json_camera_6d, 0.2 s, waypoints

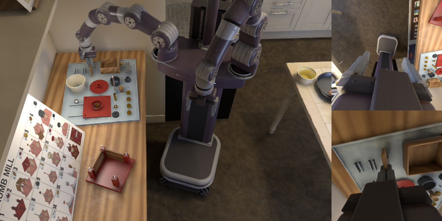R -461 -282 1792, -1 62 78, 99 -8 8, 7. L 147 -5 1225, 0 62 78, -96 -23 18, 94. Base. Camera 1292, 0 -62 -78
{"right": {"position": [-0.461, -0.282, 1.792], "rotation": [-0.111, -0.776, 0.620, 0.994, -0.082, 0.076], "gripper": 0.007}, "left": {"position": [0.147, -0.005, 1.225], "rotation": [-0.290, 0.748, -0.597, -0.957, -0.229, 0.179], "gripper": 0.094}, "base": [0.000, 0.000, 0.000]}

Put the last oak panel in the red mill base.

{"right": {"position": [-0.461, -0.290, 1.783], "rotation": [-0.111, -0.777, 0.620, 0.994, -0.081, 0.076], "gripper": 0.000}, "left": {"position": [0.147, -0.005, 1.225], "rotation": [-0.290, 0.749, -0.596, -0.957, -0.229, 0.179], "gripper": 0.094}, "base": [0.000, 0.000, 0.000]}
